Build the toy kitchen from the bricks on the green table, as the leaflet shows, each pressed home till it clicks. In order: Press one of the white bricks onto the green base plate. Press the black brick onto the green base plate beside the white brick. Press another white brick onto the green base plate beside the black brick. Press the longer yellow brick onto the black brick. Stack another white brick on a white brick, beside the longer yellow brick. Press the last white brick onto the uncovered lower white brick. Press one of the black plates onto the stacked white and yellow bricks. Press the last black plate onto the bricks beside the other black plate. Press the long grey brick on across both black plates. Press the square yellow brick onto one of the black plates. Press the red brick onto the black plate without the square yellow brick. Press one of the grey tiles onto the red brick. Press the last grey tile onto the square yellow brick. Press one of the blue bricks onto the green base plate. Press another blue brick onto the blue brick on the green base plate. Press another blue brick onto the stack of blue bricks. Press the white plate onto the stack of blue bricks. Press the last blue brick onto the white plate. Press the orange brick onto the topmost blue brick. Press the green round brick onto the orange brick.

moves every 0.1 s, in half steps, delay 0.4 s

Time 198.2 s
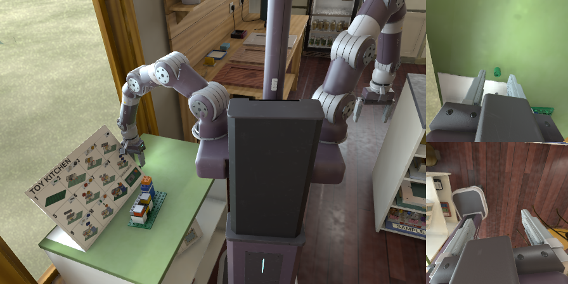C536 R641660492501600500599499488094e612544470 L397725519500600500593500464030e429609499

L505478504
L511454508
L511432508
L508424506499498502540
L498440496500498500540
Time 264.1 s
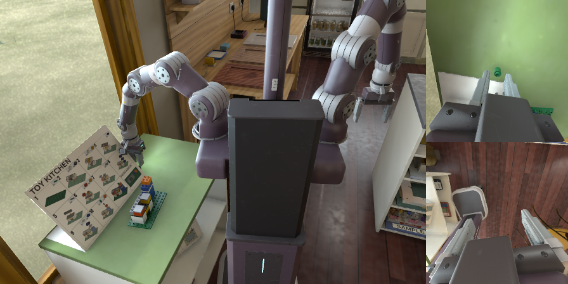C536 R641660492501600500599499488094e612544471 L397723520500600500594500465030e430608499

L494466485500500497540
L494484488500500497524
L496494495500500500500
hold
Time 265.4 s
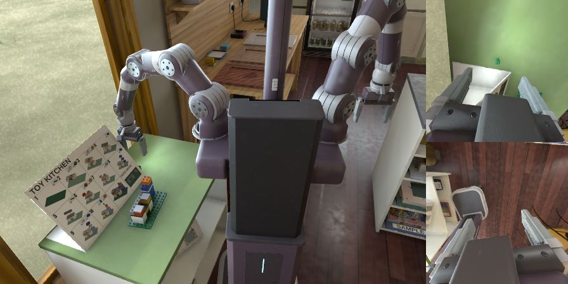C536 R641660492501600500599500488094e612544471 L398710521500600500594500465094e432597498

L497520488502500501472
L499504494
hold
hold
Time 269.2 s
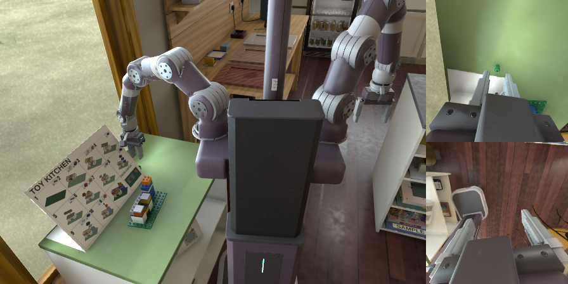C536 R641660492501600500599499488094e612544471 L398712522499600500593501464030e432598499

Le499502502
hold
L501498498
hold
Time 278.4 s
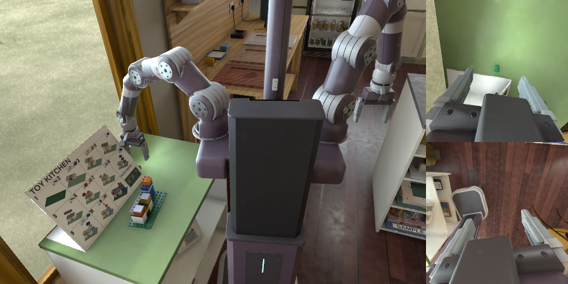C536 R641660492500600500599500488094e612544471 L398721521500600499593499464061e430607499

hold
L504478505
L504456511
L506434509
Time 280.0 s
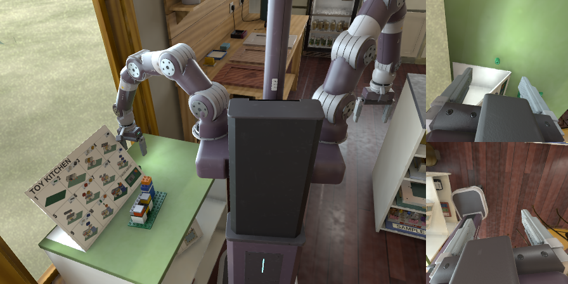C536 R641660492501600500599499488094e612544471 L397708520501600500593500464094e432595496

L493566492502500501460
L493546490500500500460
L494522491502500501476
L499504494502500501500
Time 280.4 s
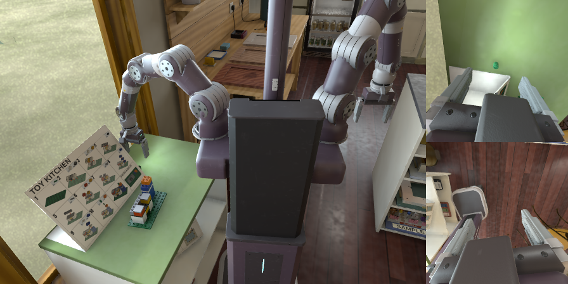C536 R641660492500600500599500488094e612544471 L399716521500600499593500464088e431604499

hold
hold
hold
hold
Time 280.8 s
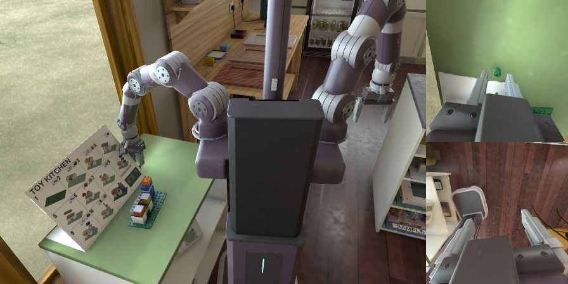C536 R641660492501600500599499488094e612544471 L397725519500600500593500464030e429610498

L506478505
L513456510
L513432510
L508422503500500500540
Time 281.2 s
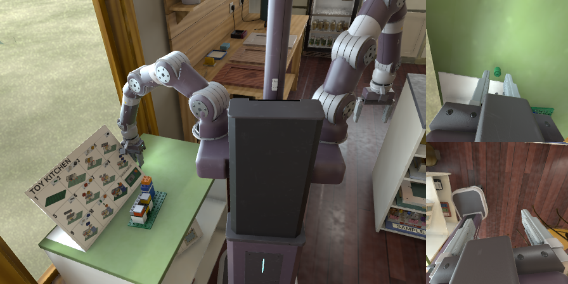C536 R641660492501600500599499488094e612544471 L397725519500600500593500464030e429610498

L498440493500500500540
L488464486498500499540
L488484489498500499534
hold
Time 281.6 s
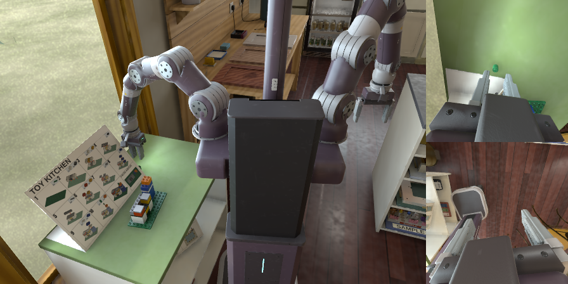C536 R641660492501600500599499488094e612544471 L399714521499600500593501464030e432601499

hold
hold
hold
hold
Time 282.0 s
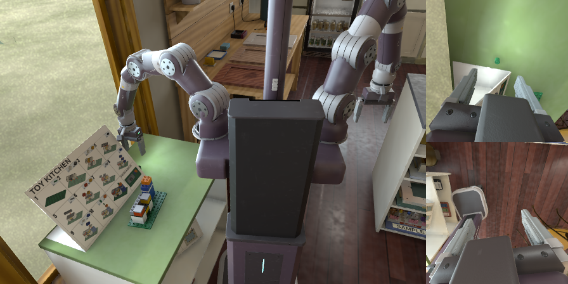C536 R641660492501600500599499488094e612544471 L397708519499600500593500464091e432594497

L509510504501500498500
L514528511
L508554506
L498572499500500500460
L493564492500502500460
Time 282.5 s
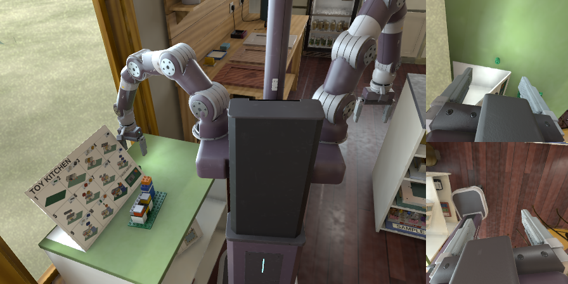C536 R641660492501600500599499488094e612544471 L397708520500600500593500464094e432595497

L491546488502502501460
L494522491502500501476
hold
hold
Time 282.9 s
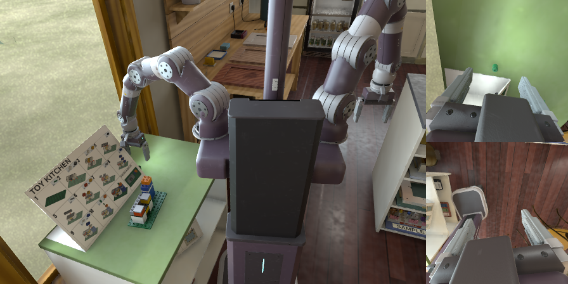C536 R641660492500600500599500488094e612544471 L399721521501600499593499464064e430607499

hold
L502478507
L505454514
L506432509499500502500
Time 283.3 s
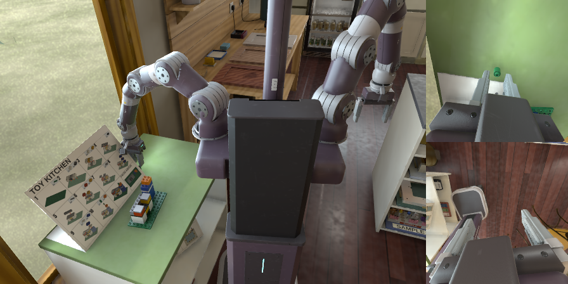C536 R641660492501600500599499488094e612544471 L397725519501600500593499464030e429610498

L502422504499500502540
L500440493500500500540
L497466483501500498540
L496484485500500497531
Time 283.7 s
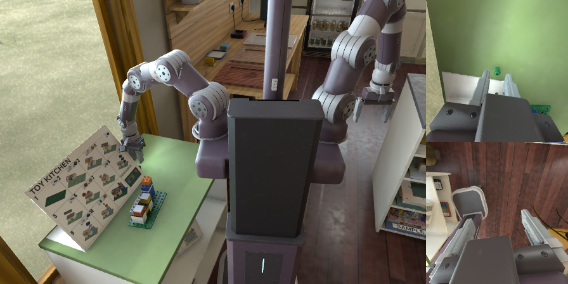C536 R641660492501600500599499488094e612544471 L398720521500600500593500464030e430605499

hold
hold
hold
hold
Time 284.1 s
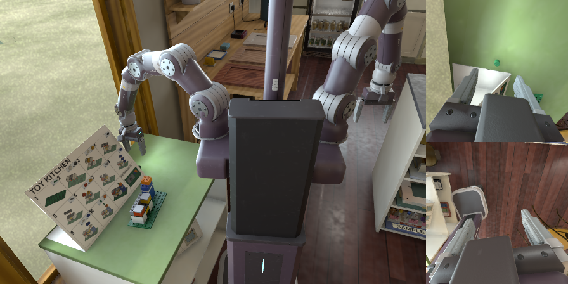C536 R641660492500600500599500488094e612544471 L398708520499600500593501464073e432595497

hold
L506512509
L507528518502500501500
L503554510
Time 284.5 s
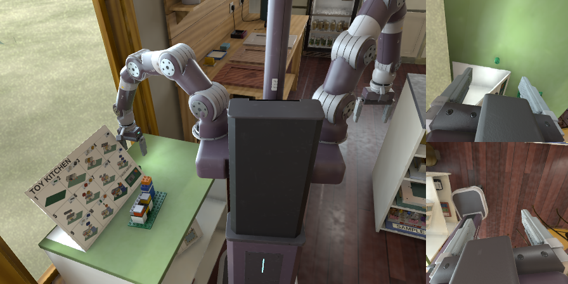C536 R641660492501600500599499488094e612544471 L397708519500600500593499464094e432594497

L498572499500500500460
L496564489500500500460
L496544485502500501460
L500522487502498501469
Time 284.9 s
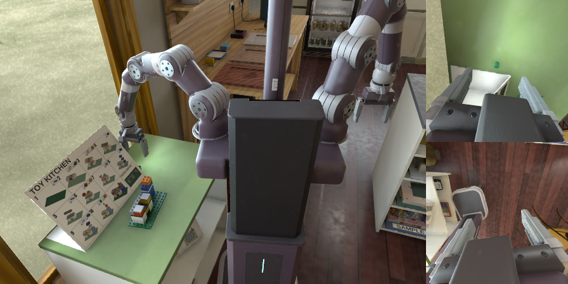C536 R641660492500600500599500488094e612544471 L398714522500600500593500464094e431600499

hold
hold
hold
hold
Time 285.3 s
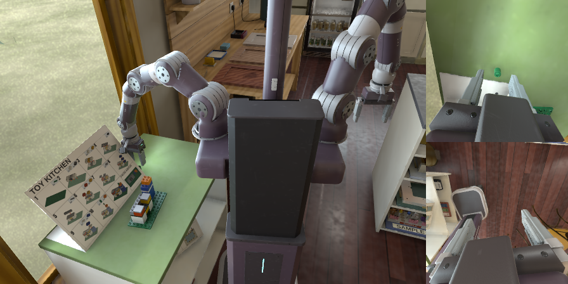C536 R641660492501600500599499488094e612544471 L397725520501600500593499464030e429609498

hold
L505478504
L508454509
L508432509
L505422504500500500540
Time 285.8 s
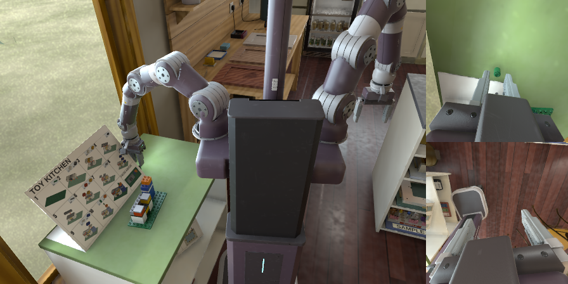C536 R641660492501600500599499488094e612544471 L397725520500600500593500465030e429609498

L498440493500502500540
L492466487498502499540
Re501500498 L493484490498500499524e503494490
hold
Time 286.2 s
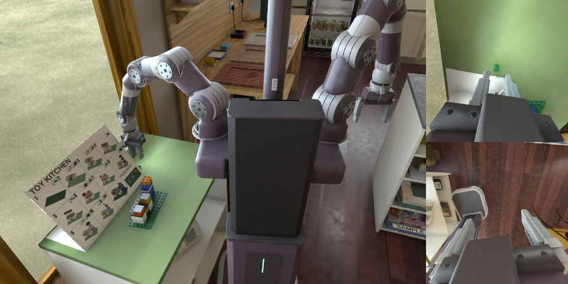C536 R641660492501600500599499488094e612544471 L398714521500600500594500465035e431601499

hold
hold
L507512508
L511530516
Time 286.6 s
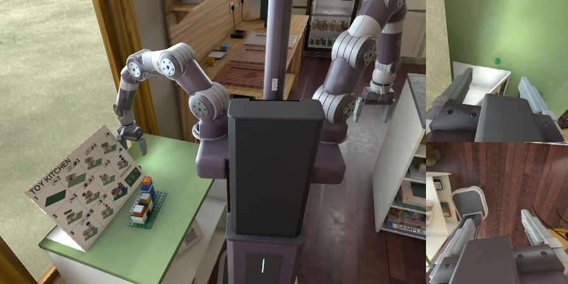C536 R641660492501600500599499488094e612544471 L397708520500600500593500464094e433595496

L507554510
L500572500502500501460
L494566488502500501460
L493544482502500501460
